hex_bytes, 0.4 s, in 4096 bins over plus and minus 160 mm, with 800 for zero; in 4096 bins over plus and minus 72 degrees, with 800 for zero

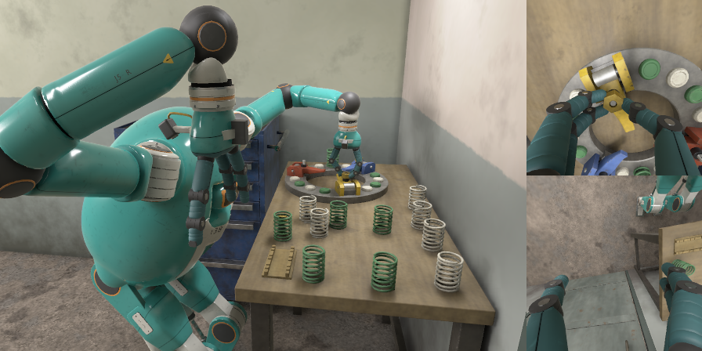R -67 217 504, 0 100 0, 30 0 95, 126, tips 0 -75 146, 12 74 147, -12 74 147. L 271 399 1233, 1 100 1, -93 0 36, 17, tips 0 17 144, 12 -19 146, -12 -14 145. Base. Camera 1287, -1 31 95, 100 2 0

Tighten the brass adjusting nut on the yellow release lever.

8008008008008008000008008008008008008008008008007FD7F88028057FEA2EFC8800800800800800800800800800800800800
